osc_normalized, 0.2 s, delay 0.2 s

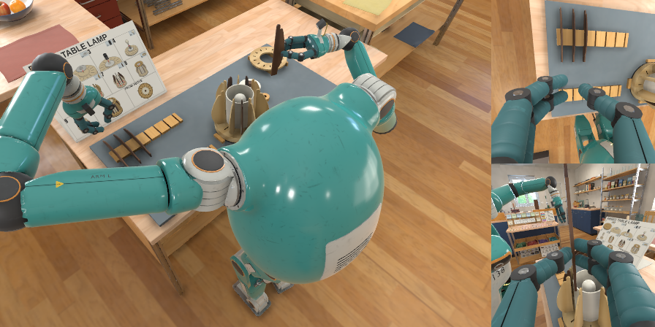R 337 -233 347, 27 96 1, 96 -27 -1, 0, tips 0 -8 145, 12 7 147, -12 8 146. L 428 339 294, 21 -20 -96, 10 -97 22, 13, tips 0 16 146, 12 -15 147, -12 -14 147. Base. Camera -290 389 953, 46 -36 -81, -59 -81 2

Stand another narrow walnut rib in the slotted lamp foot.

[0.000, 0.000, 0.000, 0.000, 0.000, 0.000, 1.00, 0.000, 0.000, 0.000, 0.000, 0.000, 0.000, 0.000, 0.000, 0.000, 0.000, 0.000, 0.000, 0.000, 0.000, 0.000, 0.80, 0.000, 0.000, 0.000, 0.000, 0.000, 0.000, 0.000, 0.000, 0.000, 0.023, 0.052, -0.070]
